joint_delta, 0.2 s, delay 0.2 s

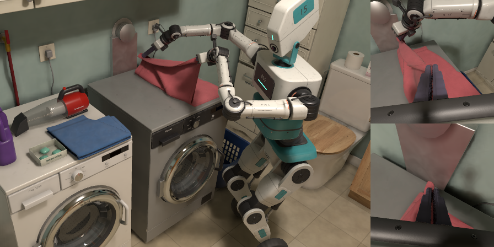R joints 117 74 -120 78 -114 55 -131, 594 -650 975, 57 -42 -71, -59 -81 0, 5. L joints 84 -9 -67 92 68 -55 24, 364 -323 1098, 11 -87 -49, -97 -19 12, 4. Torso joints 304. Base. Camera 946 1458 1937, -24 -80 -56, -97 24 8

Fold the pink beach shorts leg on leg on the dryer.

R479460507474518482496498 L501518502511491492510496 B496500476
